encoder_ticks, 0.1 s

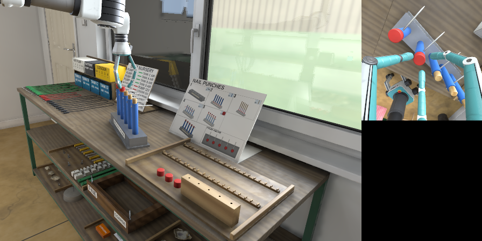R joints 62 75 -66 82 83 -86 159, 504 -634 226, -1 0 -100, -89 -46 0, 40, tips 0 -27 199, 23 13 200, -23 13 199. Torso joints 489. Base. Camera -775 -554 509, 90 -27 -34, -27 -96 4
2757,2902,1293,2984,2995,1070,3854,40,0,-27,199,23,13,200,-23,13,199,489,0,0,2048

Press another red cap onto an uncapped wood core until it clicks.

2734,3001,1302,3085,3032,1080,3863,41,0,-27,199,22,13,199,-22,13,199,489,0,0,2048
